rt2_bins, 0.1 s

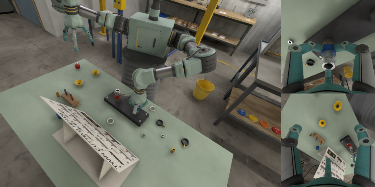R 345 -351 310, 0 0 -100, 0 100 0, 142, tips 0 -82 147, 71 41 147, -71 41 147. L 479 74 69, 0 -1 -100, -41 -91 1, 31, tips 0 24 132, 20 -11 132, -21 -11 132. Base. Camera 955 161 685, -70 -11 -71, -29 95 13

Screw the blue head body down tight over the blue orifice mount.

0 128 128 128 128 128 128 0 128 128 128 128 128 128 128 128 128 128 128 128 128 127 86 226 128 128 128 128 128 128 128 128 128 128 128 128
